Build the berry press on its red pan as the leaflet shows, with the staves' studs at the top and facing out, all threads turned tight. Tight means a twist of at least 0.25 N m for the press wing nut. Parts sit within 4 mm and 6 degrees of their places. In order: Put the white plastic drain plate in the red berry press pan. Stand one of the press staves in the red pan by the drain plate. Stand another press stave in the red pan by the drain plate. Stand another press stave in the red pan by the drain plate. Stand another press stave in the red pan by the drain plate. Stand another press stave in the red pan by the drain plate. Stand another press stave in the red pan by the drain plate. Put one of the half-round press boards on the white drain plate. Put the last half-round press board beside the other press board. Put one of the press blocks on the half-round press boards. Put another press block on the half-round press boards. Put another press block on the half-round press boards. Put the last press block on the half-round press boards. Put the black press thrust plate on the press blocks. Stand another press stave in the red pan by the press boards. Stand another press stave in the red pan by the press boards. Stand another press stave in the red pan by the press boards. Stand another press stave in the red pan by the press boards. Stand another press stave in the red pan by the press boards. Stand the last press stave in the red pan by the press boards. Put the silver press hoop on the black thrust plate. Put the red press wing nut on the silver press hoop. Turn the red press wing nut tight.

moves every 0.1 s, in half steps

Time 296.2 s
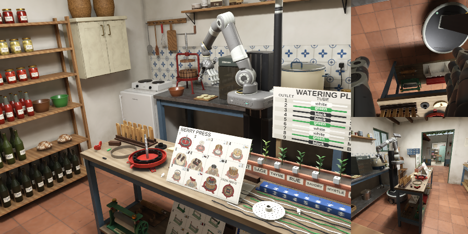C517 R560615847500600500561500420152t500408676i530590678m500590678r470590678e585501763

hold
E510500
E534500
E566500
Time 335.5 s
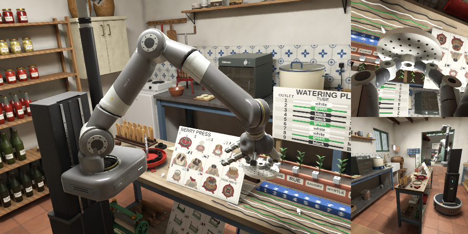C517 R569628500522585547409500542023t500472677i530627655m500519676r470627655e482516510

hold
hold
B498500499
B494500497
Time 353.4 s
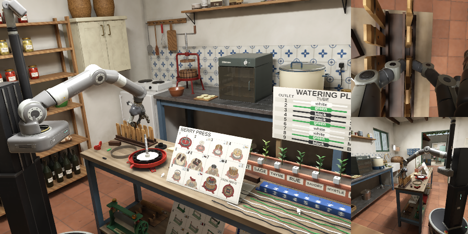C517 R416669767476592530568494573005t500484675i530608670m500512677r470605671e382560674

R500480500i500496502r500493504
R500478500
R498468499i500495503
R498450499i500495503
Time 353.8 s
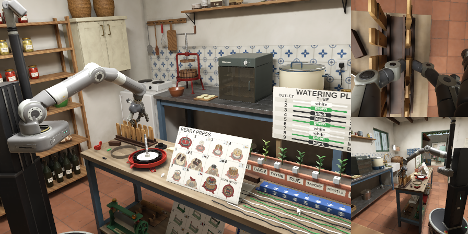C517 R416663767476592530568494573005t500484675i530604672m500512677r470599675e382557673

R501422498
R501404498
R502404492
R508414482499504502500
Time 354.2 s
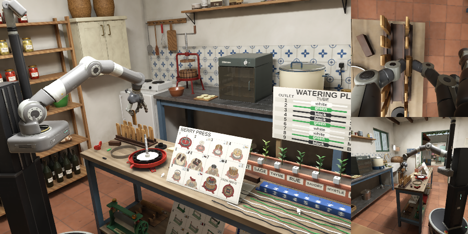C517 R416647767476592530568494573005t500484675i530600675m500512677r470598675e378547670

R519438458499512502500
R528462436499516502500
R533484423499520502500
R539500417499522502500
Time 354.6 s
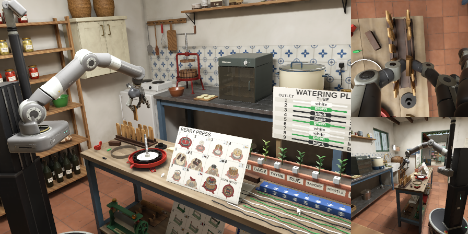C517 R422635754479592532577495564005t500484675i530600675m500512677r470598675e377536660

R543510405499524502500
R547514394497528501500
R548514387496530503500e497468448
R550514388498530504500e498474449
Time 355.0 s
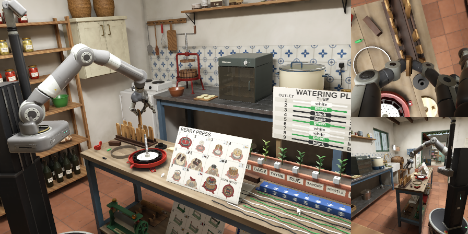C517 R432637731486593535588496546005t500484675i530600675m500512677r470598675e377528648

R550516388499530502500e501480448
R551516387499528502500e500484450
R550514388499528502500e503486454
R549516390499530502500e504490455
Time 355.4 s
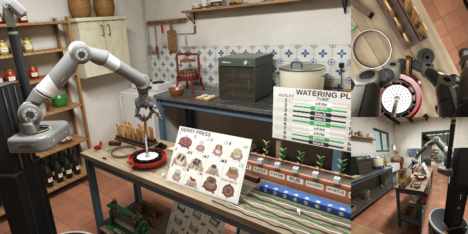C517 R443641706493592537597498525005t500484675i530600675m500512677r470598675e377524636

R549516390499530502500
R550514388499530502500
R550514388499530502500
R548516392499528502500
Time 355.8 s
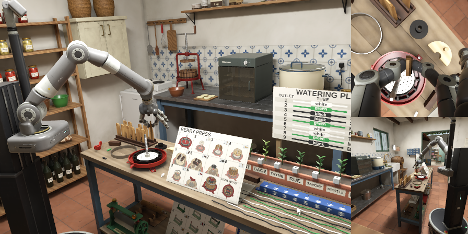C517 R454644681500592538600499502005t500484675i530600675m500512677r470598675e379524626

R541516404499526502500
R534516421500522500500
R529530434498518499500
R523544449500514500500
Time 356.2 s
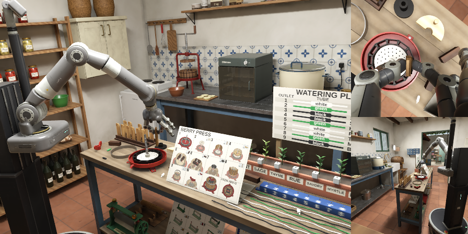C517 R462648664506593538599500486005t500484675i530600675m500512677r470598675e381526620

R515550469500508500500
R505546487
R499526497498502499500
hold
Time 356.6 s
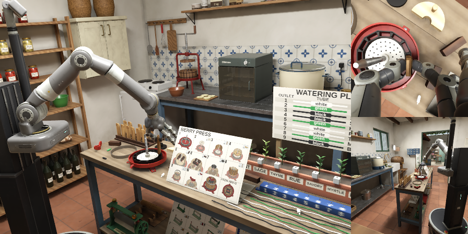C517 R465659658507593537598500481005t500484675i530600675m500512677r470598675e386531618

R500498500
hold
R500502500
R501510503500502500500
